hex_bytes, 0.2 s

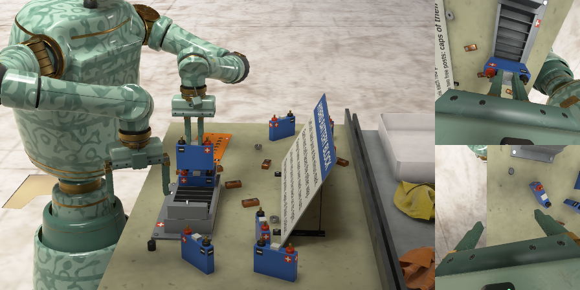R -186 667 1359, 0 100 1, 96 0 27, 110. L -74 679 1700, -1 100 0, -100 -1 9, 20. Base. Camera 875, -1 38 93, 100 2 0

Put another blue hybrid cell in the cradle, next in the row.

800800800800800800000804807888800800800FFF800800800
